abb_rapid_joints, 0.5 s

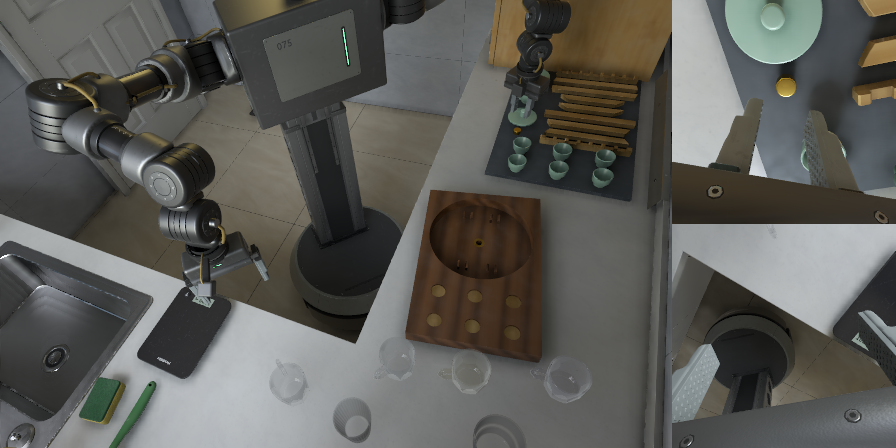R joints 121 38 -125 95 -73 23 143, 550 -343 297, 0 0 -100, 0 -100 0, 110. L joints 92 106 -116 124 -70 -13 36, 204 564 98, 0 0 -100, 94 34 0, 34. Torso joints 775. Base. Camera 1067 -204 1010, -62 10 -78, 35 92 -16
T_ROB_R: MoveAbsJ [120.8,37.7,-124.8,95.2,-73.1,22.5,143.4], vmax, fine, tool0;
T_ROB_R: g_MoveTo 110.0;
T_ROB_L: MoveAbsJ [91.8,105.6,-115.5,124.2,-70.1,-13.5,36.4], vmax, fine, tool0;
T_ROB_L: g_MoveTo 33.9;
Set_torso [775.5];
Set_base [0.0,0.0,0.0];

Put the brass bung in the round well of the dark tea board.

T_ROB_R: MoveAbsJ [120.8,37.6,-124.8,95.1,-73.1,22.6,143.4], vmax, fine, tool0;
T_ROB_L: MoveAbsJ [89.3,101.8,-123.9,119.5,-58.9,-16.1,33.2], vmax, fine, tool0;
